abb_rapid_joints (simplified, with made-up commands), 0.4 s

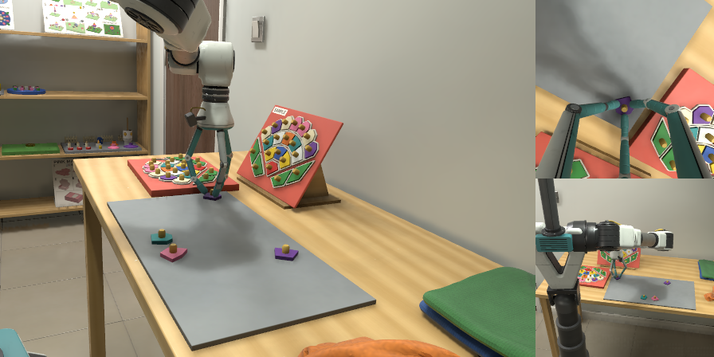R joints 59 51 -87 107 64 -76 -19, 513 -243 808, 0 0 -100, 21 98 0, 22, tips 0 -17 200, 15 9 199, -15 9 199. Torso joints 448. Base. Camera -68 -1098 1125, 63 73 -26, 76 -64 6
MoveAbsJ [58.8,50.8,-86.5,106.9,64.1,-76.4,-19.2], v10, fine, tool0;
g_MoveTo 22.0;
Set_thumb [0.0,-17.5,199.7];
Set_index [14.8,8.5,199.4];
Set_middle [-15.4,8.7,199.4];
Set_torso [448.2];
Set_base [0.0,0.0,0.0];

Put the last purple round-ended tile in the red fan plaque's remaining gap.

MoveAbsJ [58.8,50.8,-86.5,106.8,64.1,-76.4,-19.3], v10, fine, tool0;
g_MoveTo 9.7;
Set_thumb [0.0,-8.6,199.8];
Set_index [9.2,5.7,199.4];
Set_middle [-9.8,5.8,199.4];
Set_base [0.1,0.1,0.0];
